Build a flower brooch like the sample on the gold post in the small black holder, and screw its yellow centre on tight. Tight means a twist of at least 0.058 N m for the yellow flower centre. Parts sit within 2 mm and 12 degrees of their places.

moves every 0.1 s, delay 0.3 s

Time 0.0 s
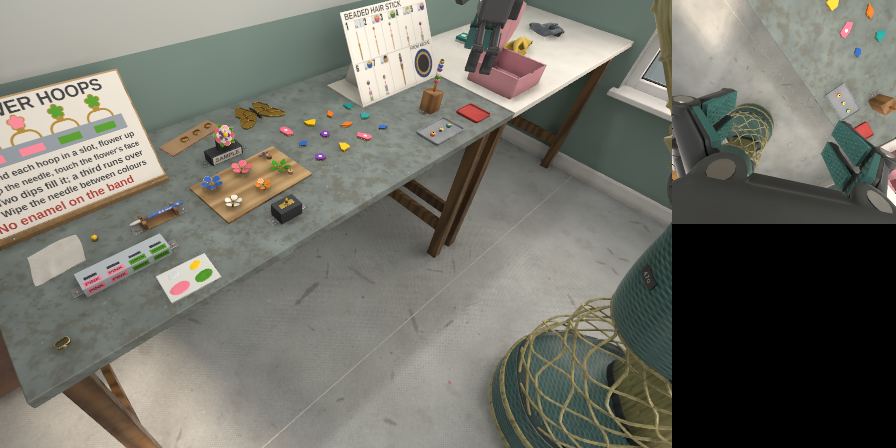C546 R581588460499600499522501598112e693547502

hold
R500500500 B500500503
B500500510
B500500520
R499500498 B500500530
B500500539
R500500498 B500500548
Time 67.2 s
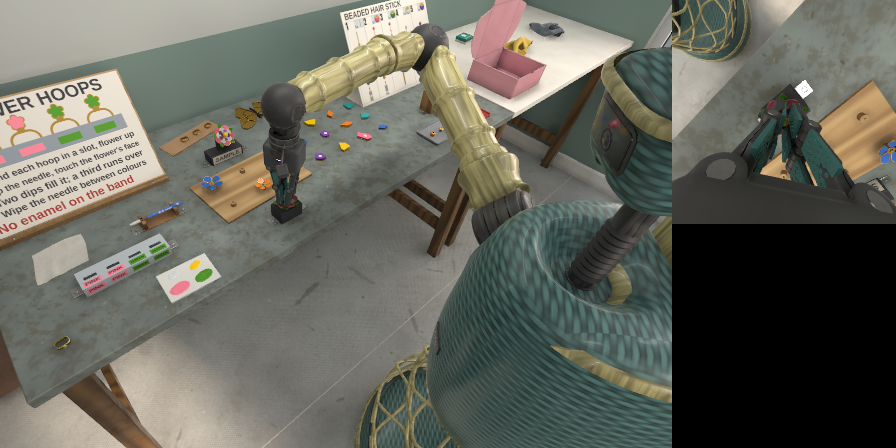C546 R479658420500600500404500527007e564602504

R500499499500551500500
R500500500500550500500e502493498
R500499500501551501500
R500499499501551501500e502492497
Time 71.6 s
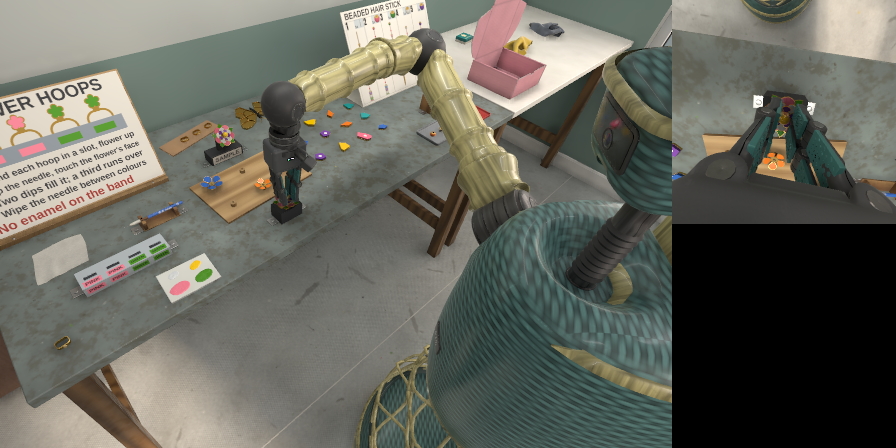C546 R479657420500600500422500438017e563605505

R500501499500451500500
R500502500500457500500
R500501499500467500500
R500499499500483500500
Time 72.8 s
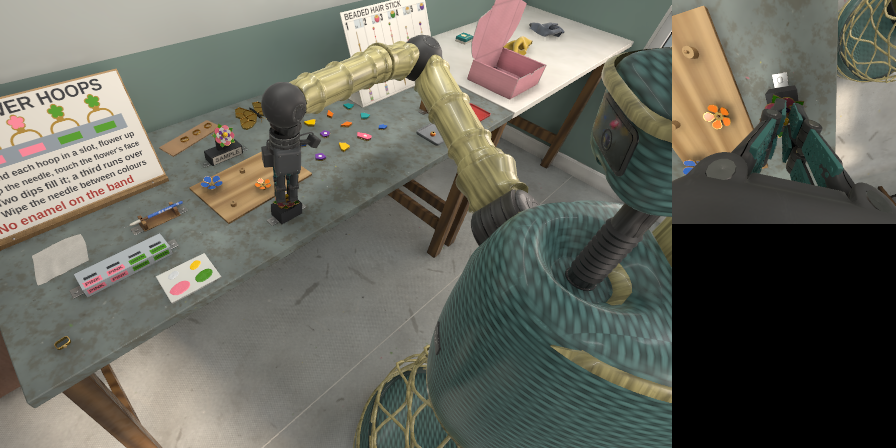C546 R479658420500600500528500404008e562610506

R500500499500527500500
R500500500500539500500
R500500500500546500500
R500501499500549500500e501496499
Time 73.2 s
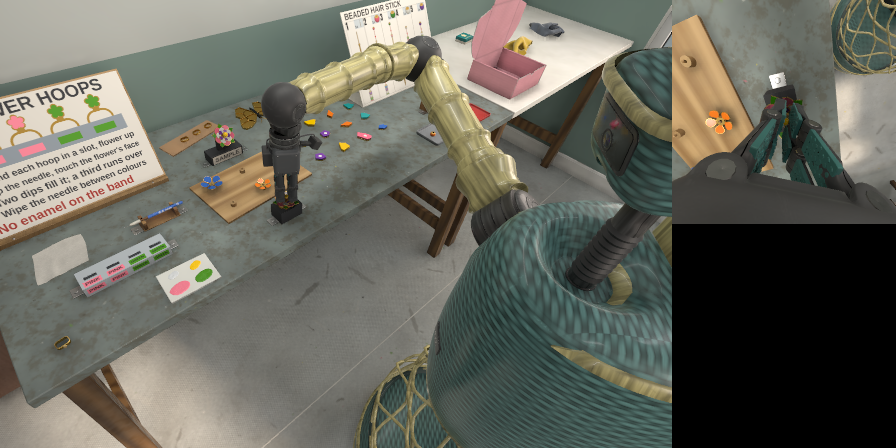C546 R479658420500600500519500402008e562611506

R500501499500551500500
R500501500500551501500
R500501500501550501500e502494499
R500501499501550500500
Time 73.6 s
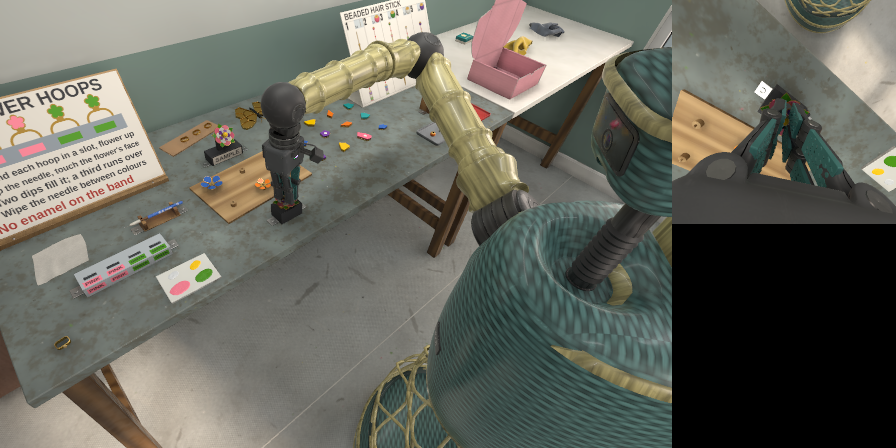C546 R479658420500600500446500416008e563608506

R500501499500551500500e501495499
R500501499500550500500
R500502500500550500500
R500502500500550501500e502496499
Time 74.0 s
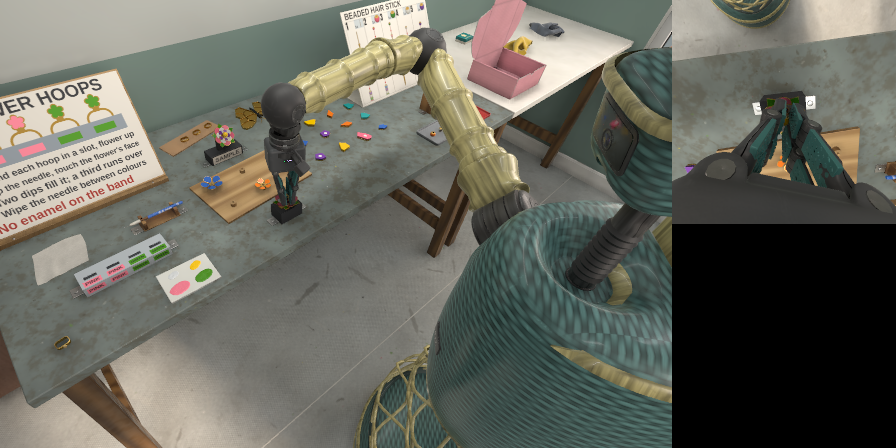C546 R479658420500600500402500478008e563605505

R500502500500551501500
R500502500500550500500
R500502499500551500500e501494498
R500502499500551500500
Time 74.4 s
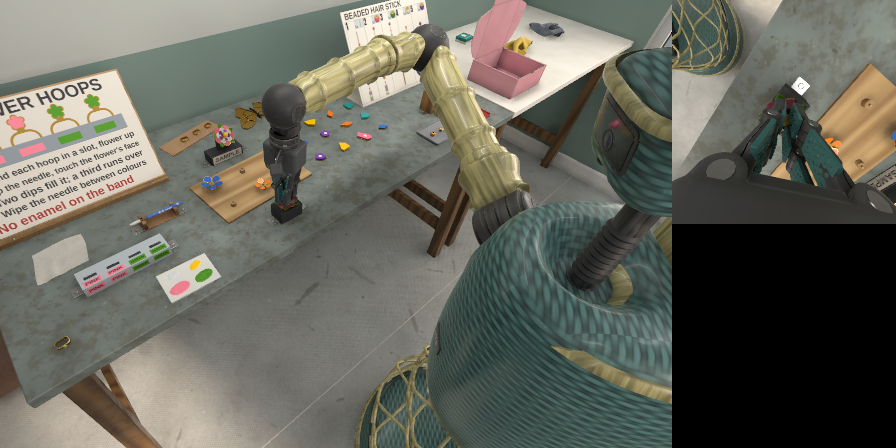C546 R479658420500600500410500544007e564603505

R500502500500551500500
R500502500500550500500e502493498
R500502500500550500500
R500502500500550500500e501493497
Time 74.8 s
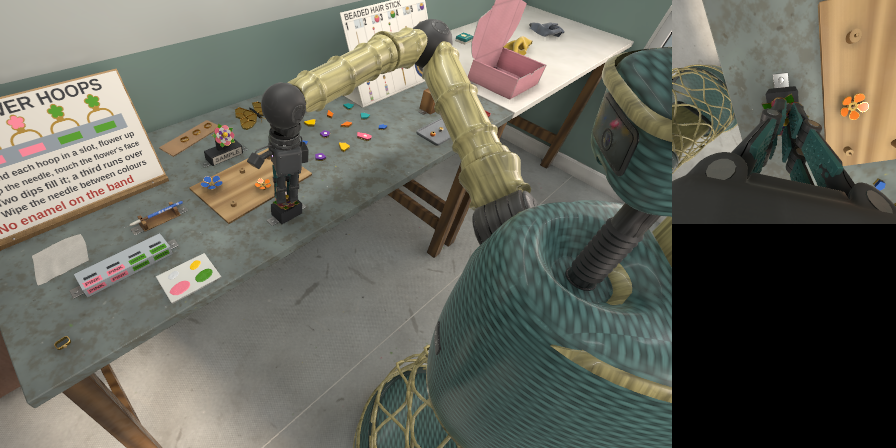C546 R479658420500600500477500597007e565599504

R501502499501550500500
R500502499501551500500e502492498
R500502500500551500500
R500502500500550501500
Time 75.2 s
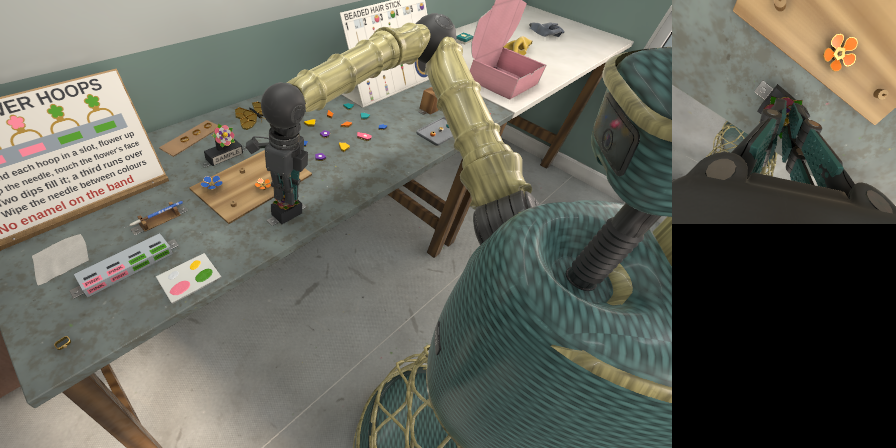C546 R479658420500600500551500586008e566595502

R501501500500550501500e504491497
R501501500500545500500
R500501500500538500500e501492497
R500501500500525500500
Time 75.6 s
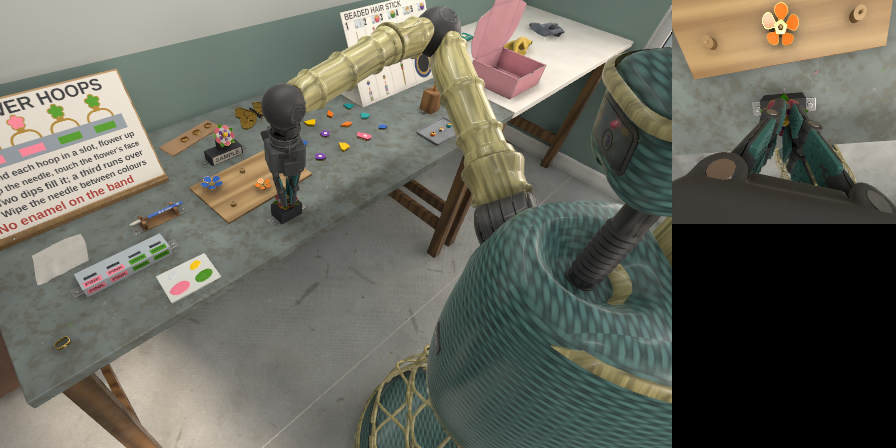C546 R479659420499600500597500526009e567591501

hold
hold
hold
hold
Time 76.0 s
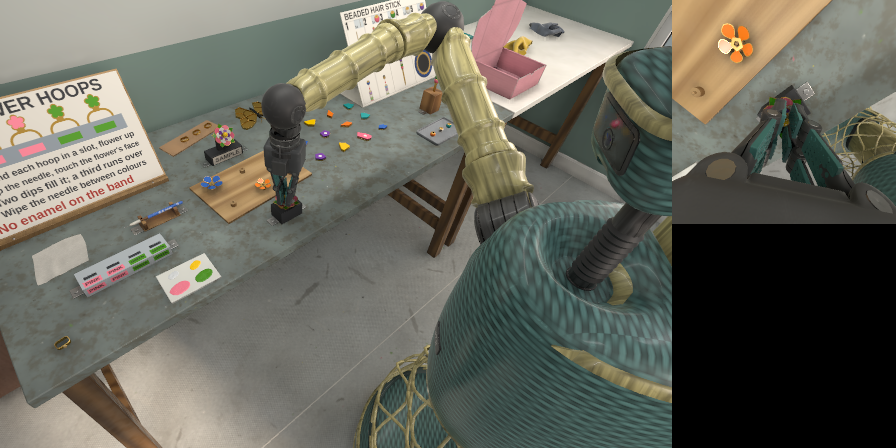C546 R479659420500600500598500479008e568588500

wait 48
R500501500501501500500
R500501500501509500500
R500501500500519500500
R500501500500516500500e501498499
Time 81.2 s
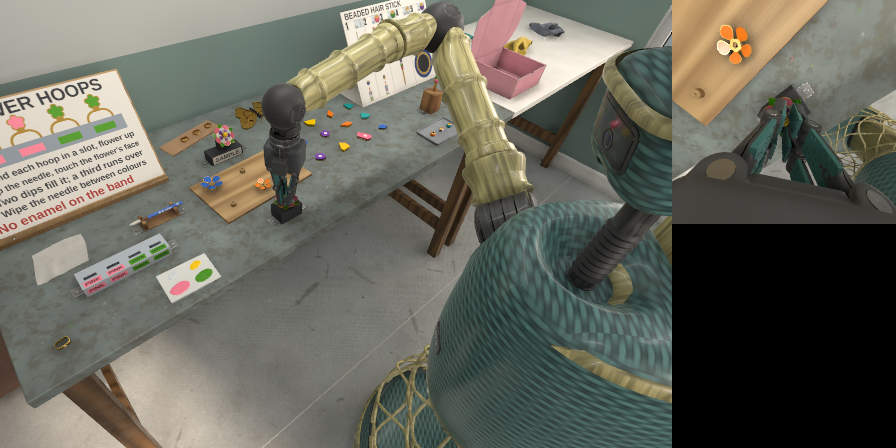C546 R479659420500600500598500479008e568588500

R500501500500507500500
hold
hold
R500501500501501500512
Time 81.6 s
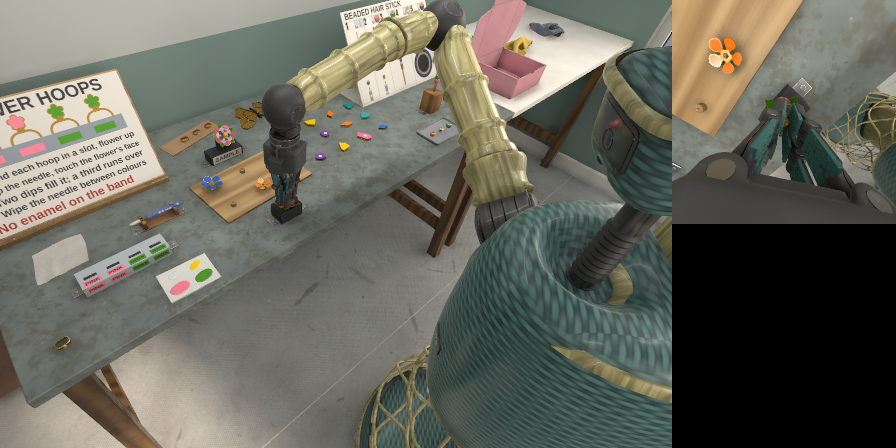C546 R479659420500600500592500461007e569586499

hold
hold
hold
hold
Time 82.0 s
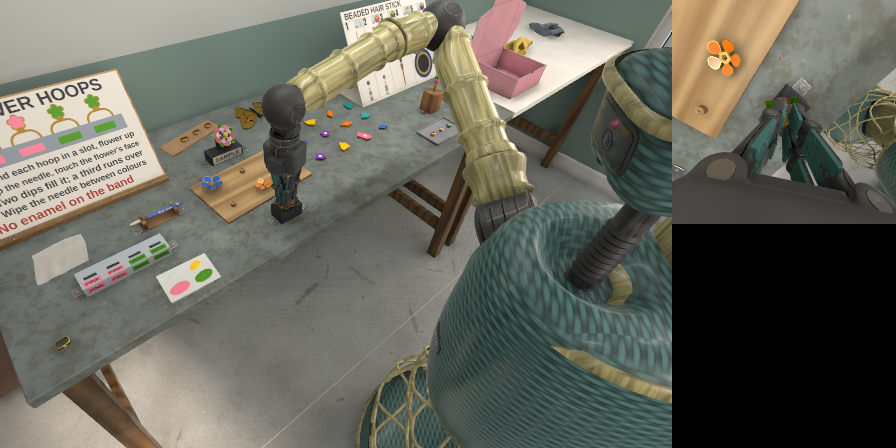C546 R479659420500600500591500459011e569586499

hold
R500490499500495500512
R500479500500491500530
R501471504500488500500e506499501
R500469508500485500530e508501503
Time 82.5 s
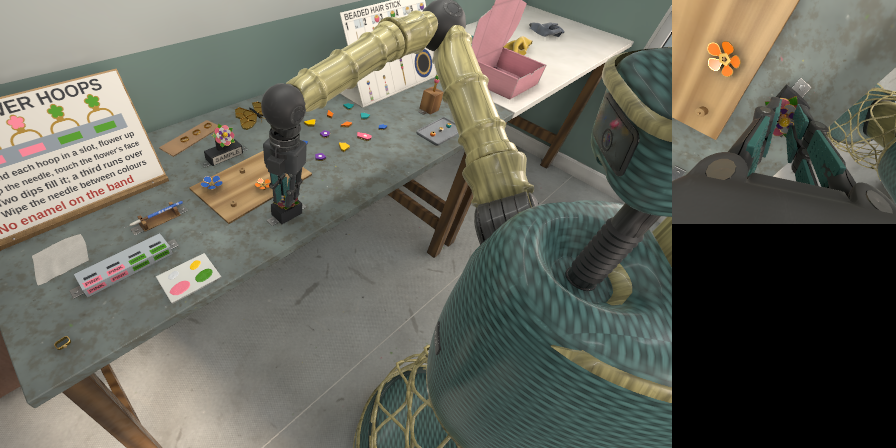C546 R479659420500600500591500458019e569586499

R499469512500484499500e508501503
R500469513500484499519
R500473511500486500500
R500480509501489500500
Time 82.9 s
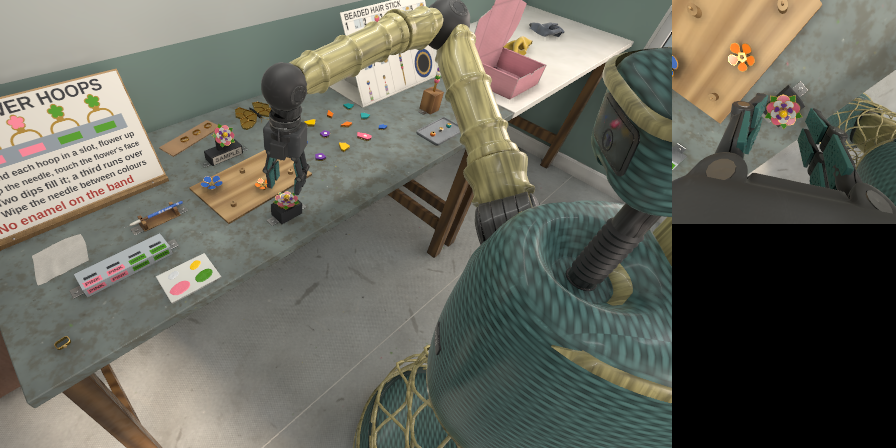C546 R480647422499600500597501475061e572585499

R500490505
R500497501
R500499499500500500500
R500500499
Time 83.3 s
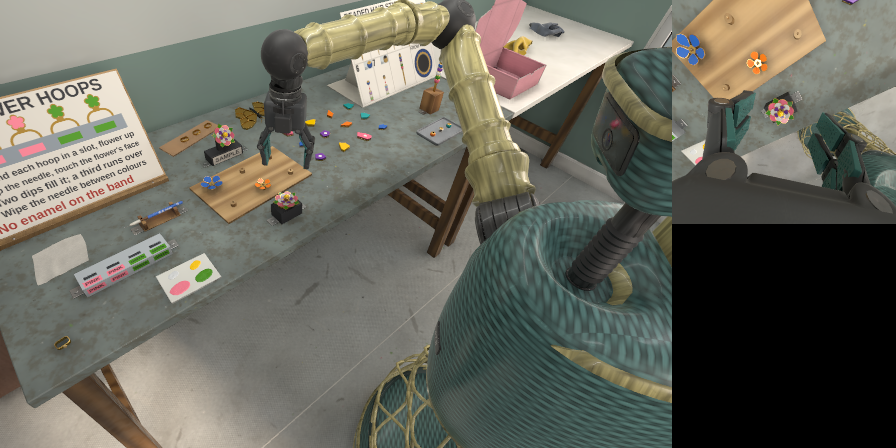C546 R480637427499600500600501495080e575585500

hold
hold
hold
hold
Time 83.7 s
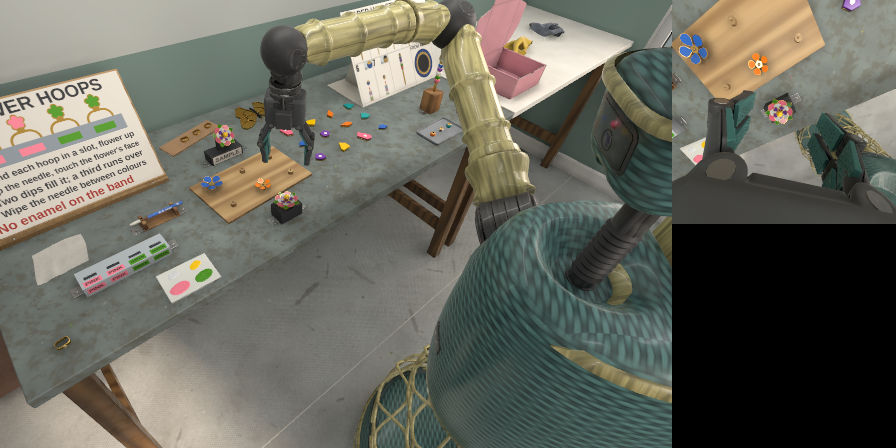C546 R480635428500600500600500498080e575585500

hold
hold
hold
hold
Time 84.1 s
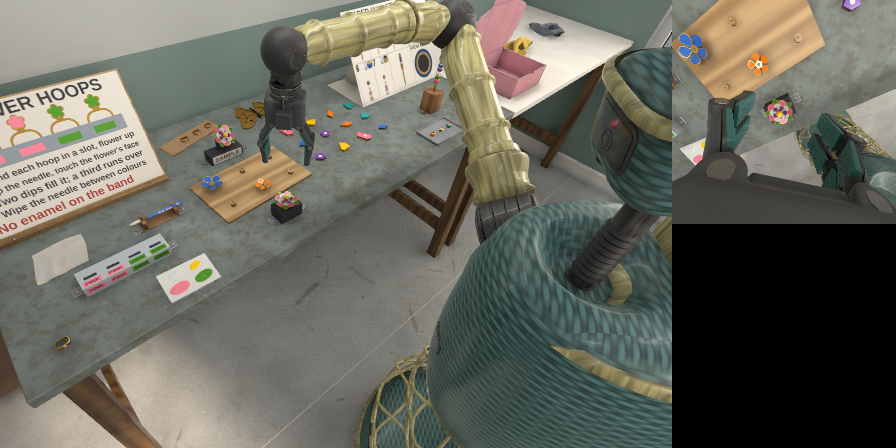C546 R480635428500600500600500497080e575585500

done
